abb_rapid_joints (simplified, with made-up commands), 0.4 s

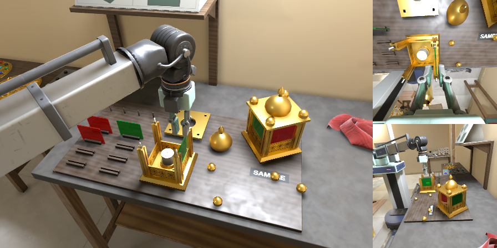R joints -57 95 126 129 0 -95 -33, 439 597 190, 0 0 -100, 100 0 0, 15. Torso joints 662. Camera 628 131 659, -26 70 -67, 95 30 -6
MoveAbsJ [-56.9,95.3,126.3,128.9,0.1,-95.2,-33.0], v10, fine, tool0;
g_MoveTo 15.1;
Set_torso [662.1];

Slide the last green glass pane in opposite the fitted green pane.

MoveAbsJ [-63.0,97.2,122.7,125.3,0.0,-97.1,1.0], v200, fine, tool0;
g_MoveTo 24.0;
